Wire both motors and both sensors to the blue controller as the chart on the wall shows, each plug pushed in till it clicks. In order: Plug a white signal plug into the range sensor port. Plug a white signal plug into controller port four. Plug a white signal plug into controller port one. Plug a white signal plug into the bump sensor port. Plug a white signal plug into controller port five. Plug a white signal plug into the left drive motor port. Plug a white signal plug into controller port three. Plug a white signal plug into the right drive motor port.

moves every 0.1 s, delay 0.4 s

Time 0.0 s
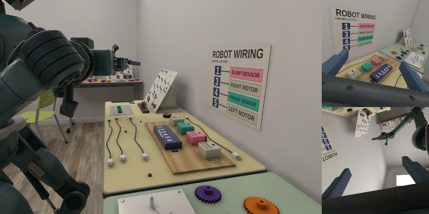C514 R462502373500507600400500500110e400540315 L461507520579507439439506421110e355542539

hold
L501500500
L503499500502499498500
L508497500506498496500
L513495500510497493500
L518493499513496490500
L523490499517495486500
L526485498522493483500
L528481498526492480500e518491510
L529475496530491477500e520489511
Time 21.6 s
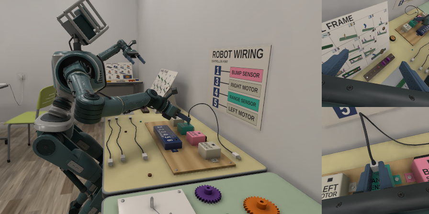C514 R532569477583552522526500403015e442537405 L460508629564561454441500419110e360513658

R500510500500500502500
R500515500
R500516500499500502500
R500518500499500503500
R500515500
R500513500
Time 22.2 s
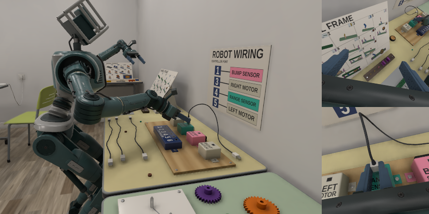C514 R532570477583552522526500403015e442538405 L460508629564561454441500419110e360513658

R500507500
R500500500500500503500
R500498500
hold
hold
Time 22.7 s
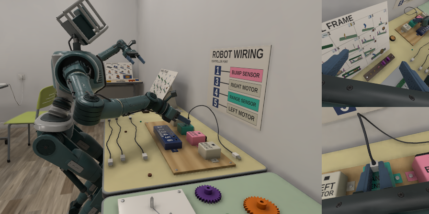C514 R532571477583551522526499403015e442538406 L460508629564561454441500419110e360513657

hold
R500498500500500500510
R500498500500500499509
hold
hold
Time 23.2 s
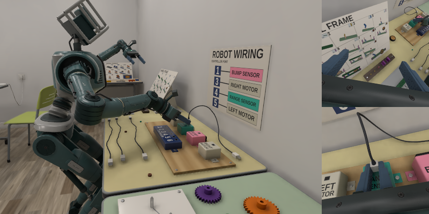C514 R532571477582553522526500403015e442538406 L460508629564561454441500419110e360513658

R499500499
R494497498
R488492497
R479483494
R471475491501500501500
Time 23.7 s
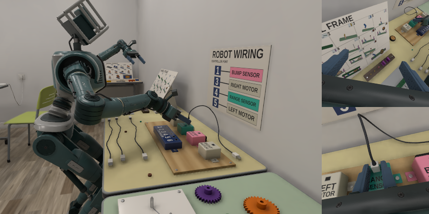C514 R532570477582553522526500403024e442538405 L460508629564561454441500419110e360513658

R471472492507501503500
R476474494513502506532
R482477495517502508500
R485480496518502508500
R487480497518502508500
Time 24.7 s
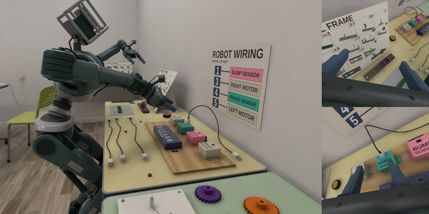C514 R513551472575555536519534408055e426504397 L460508629564561454441500419110e360513658

R496489498508501506500
R496488498508502506500e493474512
R496485498509503509500e489502498
R494482499511503511500e487525487
R493482500512501512500e490527487
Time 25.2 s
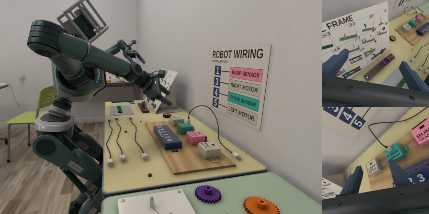C514 R509541471567557548508558419056e417482402 L460508629564561454441500419110e360513658

R494483500511501511500e493518492
R495487500508501508500
R497491500506501506500
R499495500
hold
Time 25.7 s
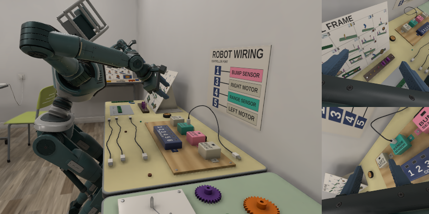C514 R506532470559558556493572432056e412488399 L460508629564561454441500419110e360513658

hold
hold
B499498500
B498493500
B497486500
B495480500
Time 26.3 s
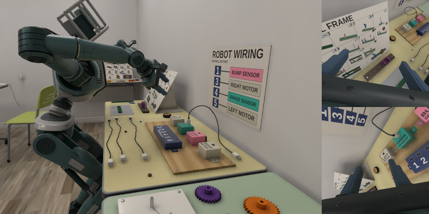C514 R505529470557558558488576436056e411490398 L460508629564561454441500419110e360513658

B494475500
B492471500
B491468500
B491466500
B491464500
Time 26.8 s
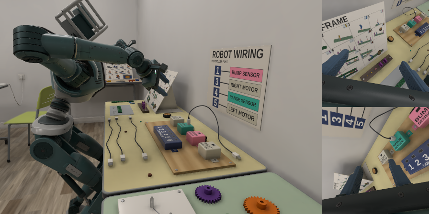C514 R505530462557559558488575435056e411490390 L460509621564561453441500419110e360513649

R500500500 B491464500
B491465500
B491466500
B492469500
B493473500
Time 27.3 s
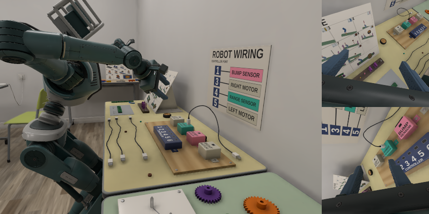C514 R505530443557558558488576436056e411490371 L460508602564561454441500419110e360513631

B494478500
B495483500
B497488500
hold
B500497496
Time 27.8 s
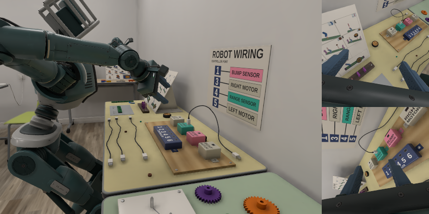C514 R505530427557558558488576436056e410490355 L460508586564561454441500419110e360513615

B500494487
B500487476
B500481465
B501475455
B500471447
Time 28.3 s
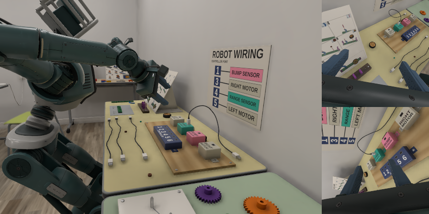C514 R504529421557559557487575436056e409490351 L461509581563561453440500420110e362513611

B500468440
B499465435
B500464432
B500463431
B499464432
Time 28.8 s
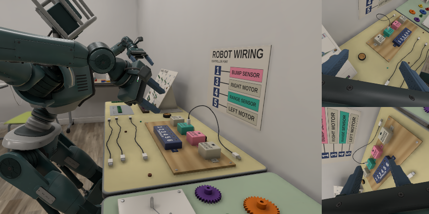C514 R497530393565559548478575438056e395490339 L478509557555561444429500430110e381513603

B499465435
B499468439
B500471446
B500475453
B501480462
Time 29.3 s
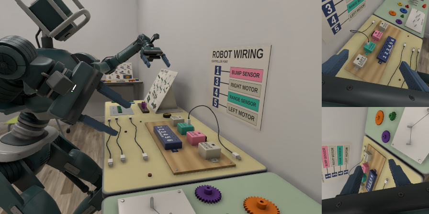C514 R473530344576558529462576447056e357490319 L499508507538562431412500452110e421513575

B500486472
B500492484
hold
hold
hold
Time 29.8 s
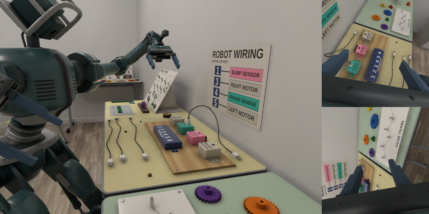C514 R453530319580558516454576453056e334490313 L505508476527562426406500466110e438513556

hold
hold
R500499500502501500500
R500498500505502501500
R499496500509505502500
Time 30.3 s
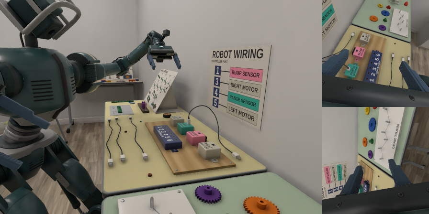C514 R451529318580558515454576454056e333490313 L505508474526561425406500467110e439513555

R498494500512507503500
R498493500514508504500
R498492500516508504500
R498492501517509505500
R498492501517509505500 L501500499500500500460
R498492500516509505500 L504503497500500500460
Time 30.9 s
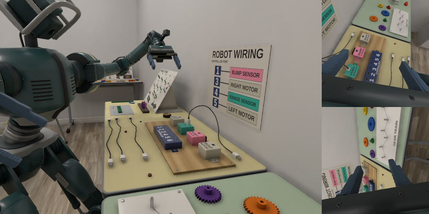C514 R451528318579559518448580469056e333489313 L505508474526561425405500467110e439513555

R498492500516509505500 L510507493501500500460
R498492500516509506500 L519514486502500501460
R499492500516509506500 L528520480503501501467
R499492500516510506500 L535525476504501501500
R498492501516510506500 L538527474504500501500
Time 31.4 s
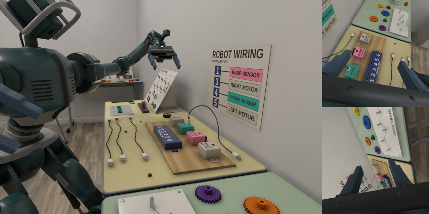C514 R450524318577559522439580500056e333487314 L506509474526561425405500467098e440513555

R498492500516509506500e502490504 L538529473504500501500
R498492500516509506500 L538530474504500501500
R498492500516509507500 L538531474504500501500
R498492500515509507500 L537532474504500501500
R498492501515509507500 L537533474504501501500
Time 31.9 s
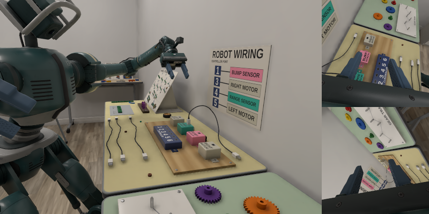C514 R448519319575560527434566536056e333483316 L522521462523566429405500469056e459514545

R498492500516510507500 L536534475504501501500e528505467
R498492500516510507500 L534535476504500500500
R498492500515509508500 L534536477504500500500
R498492500515509508500 L532539477504500501500
R498492501515510508500 L530540478504500501500
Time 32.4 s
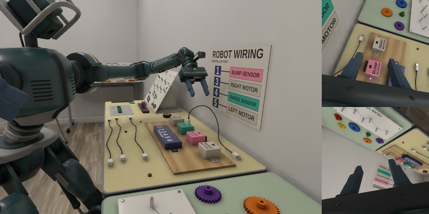C514 R448515319573561532435546561056e334479318 L540536449521571433405499470056e473517532

R498492501514509508500 L526538480504500500500
R499493500512508507500 L521535484503500500500
R499495500509506505500 L515527489503500500500
R499497500505503503500 L509517493
R499498500502501501500 L504507497
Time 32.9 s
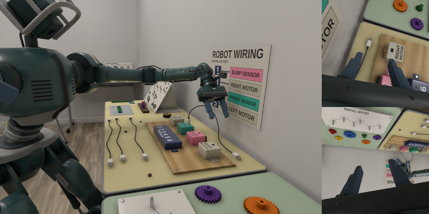C514 R446510319570561536445513583056e336472321 L559558435518577439404500471056e486523508

hold
L501500501500500500500
hold
hold
L501503496500500500474
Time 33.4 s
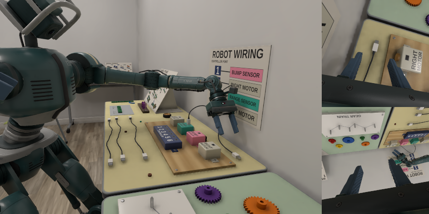C514 R446508319569562538451500587056e337471322 L564568430518579441404500471056e488526499

L502508492500501500500
L504517485500502500500
L506524480500502500500
L506525480500503500500
L504523485500503500500
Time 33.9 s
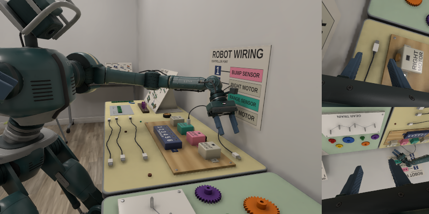C514 R446508319569562538451500587056e337471322 L565569430518579441404500471049e489526497

L503518489500502500500
L502514493
L501510495501501500500
L500509497
L500504498500501500500
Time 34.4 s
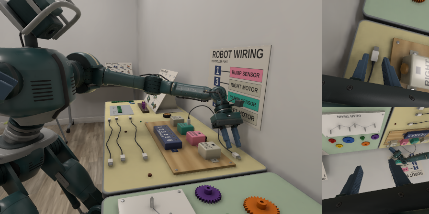C514 R446508319569562538451500587056e337471322 L567580421515579440403500476030e490530484

L501502500
hold
L500500500500500500470
hold
hold
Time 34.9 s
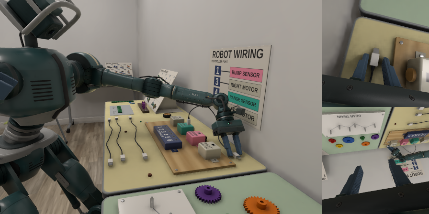C514 R446508319569562538451500587056e337471322 L567585419514579440403500477030e489531475

hold
hold
hold
hold
hold
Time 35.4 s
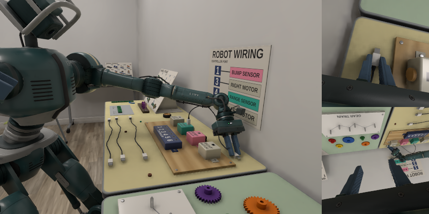C514 R446508319569562538451500587056e337471322 L567585419514579440403500478015e489531475

hold
hold
L501500500
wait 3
L498494500
L496487500500500499500
L492477501500501496500
L487471502501503493500
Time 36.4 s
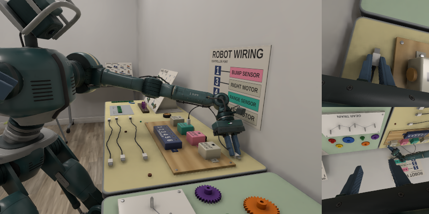C514 R446508319569562538451500587056e337471322 L568585419514579440403500478015e489531475

L485472504502505489500
L485476504503507485500
L485480504504508483500
L485481505505508484500
L484482506506508484500
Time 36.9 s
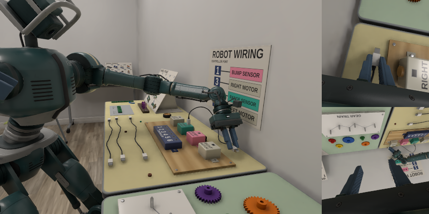C514 R446508319569562538451500587056e337471322 L563575420518579441402508480015e489528494

L484483507508508484500
L484484508509507484500
L484485508509507484500
L483486509510507485500
L483487509511507486500
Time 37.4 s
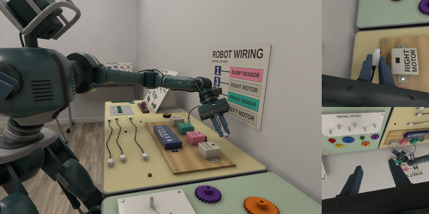C514 R446508319569561538451500587056e337471322 L555565423534576444408538495015e485524510

L483488510511506486500
L483490510512506487500
L483490511513506487500e494489511
L482490511514505488500
L482491511515505488500
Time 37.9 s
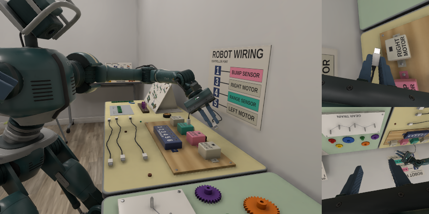C514 R446508319569562538451500587056e337471322 L546557428549573453423562516015e481519520

L483493511515505489500
L483494511516505490500
L482494511516505491500
L482495511517504492500
L483497512517504492500
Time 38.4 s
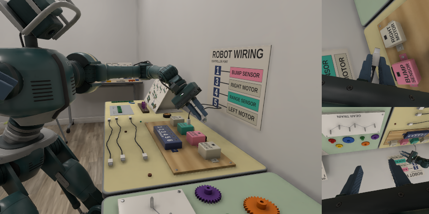C514 R446508319569562538451500587056e337471322 L537552434562570465442571540015e478515525

L483499511518504493500
L483499511518504494500
L483500510518504495500
L484502511519504496500
L485504511519503497500
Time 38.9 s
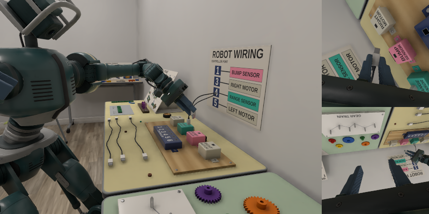C514 R446508319569562538451500587056e337471322 L528550439570568478456565562015e477513526

L485505510519503497500
L486507509519503498500e507494488
L487508509520503499500e508493486
L488509508519503500500
L489513508519503501500
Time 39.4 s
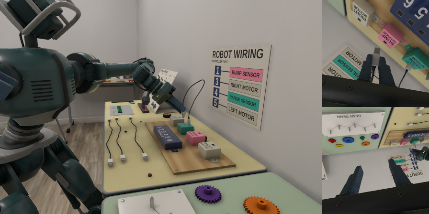C514 R446508319569562538451500587056e337471322 L519551446576565497468541586015e479511522

L490519507516502502500
L491524506512502502500e506500488
L494522504507501501500e505497489
L497516502e503498494
L499510501e501501498
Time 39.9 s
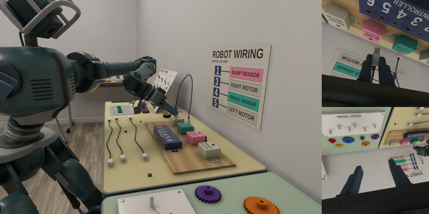C514 R446509319569562538451500587056e337470322 L513556451577562514475509596015e483510515

L500504500e500502500
hold
hold
hold
L498505500500501501500
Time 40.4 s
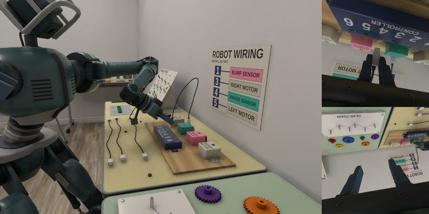C514 R446509319569562538451500587056e337471322 L510565452576562519476500597015e485509512

L495509500
L496512500500501501500
L498512500
L500509500
L500507500
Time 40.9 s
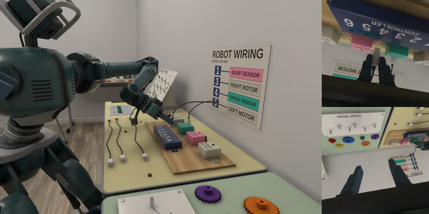C514 R446508319569562538451500587056e337471322 L510566452576562518476500597015e485510512

L500507500
L500507500
L500506499
hold
hold
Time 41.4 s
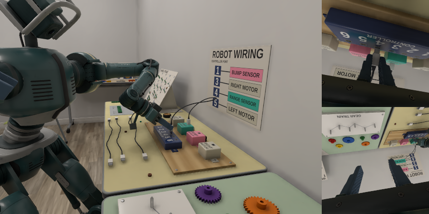C514 R446508319569562538451500587056e337471322 L509571452576563518477500597015e485512511

hold
L499508500
L500514500
L501517499499500502500
L501516499
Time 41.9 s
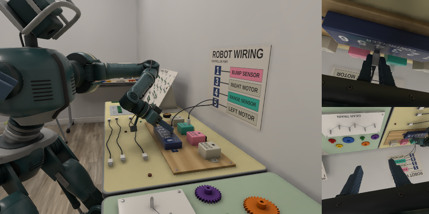C514 R446508319569562538451500587056e337471322 L509573452576562518477500597015e485513511

L501515500
L501514500499501504500
L501507500
L501500500499501504500
L500499500
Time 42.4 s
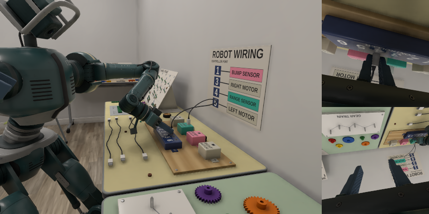C514 R445508319569561538451501587056e337471322 L509574452577560519476500597015e486515510

hold
L500499499
hold
hold
L500499499500500499500
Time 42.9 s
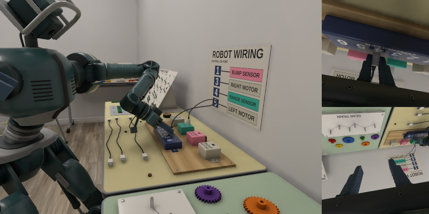C514 R446508319569562538451500587056e337471322 L510574452575563518477500597015e485514511

L500499499500500499510
L500499500500500500509
hold
hold
L497498499
L493494498
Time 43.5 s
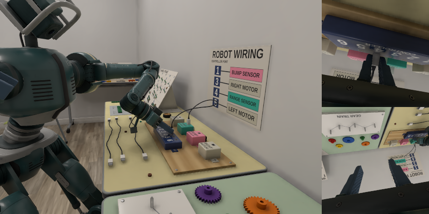C514 R446508319569562538451500587056e337471322 L510574452576563518477500597020e486514511

L486486496
L477476494e504478487
L478470489496501499500e502465482
L488468482491502498500e499469489
L500471479486502498532
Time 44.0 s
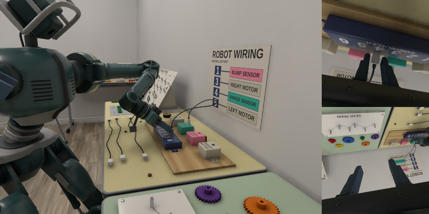C514 R446508319569562538451500587056e337471322 L508572451575563518477500597024e486513510

L509474480482503498500
L514474485481503499500
L515470491481504500500
L514467498481504501500
L513465506481504503500
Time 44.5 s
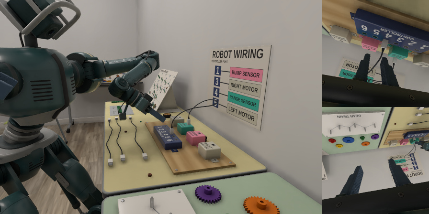C514 R446508319569562538451500587056e337471322 L502557444577563507479515597032e485501509

L509466515482503505500
L501468522482503506500
L496471524483504506500
L495475523486503505500
L496481518489502505500
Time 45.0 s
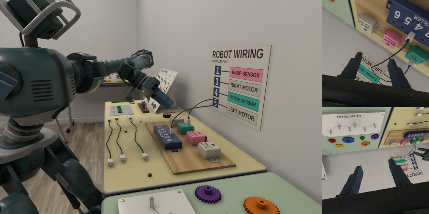C514 R446508319569561538451500587056e337471322 L508542441576563483484544588056e476501525

L497487512492502504500
L499493507495501502500
L500497503
hold
L500500500
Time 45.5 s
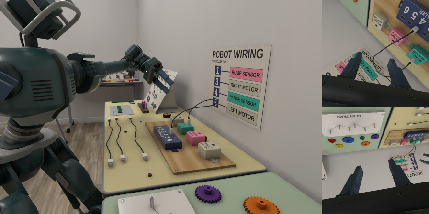C514 R446508319569561538451500587056e337471322 L507527453567562460482566573056e454508548

hold
B500501503
B501503512
B502505526
B503508540
B503510551
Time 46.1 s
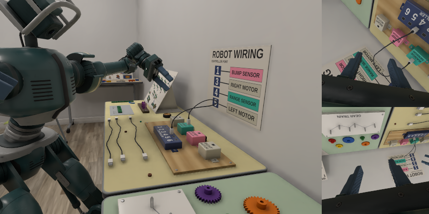C514 R446508319569562538451500587056e337471322 L507526454566562458482568571056e453509548

B504512561
B504513569
B505514574
B505515576
B505515577
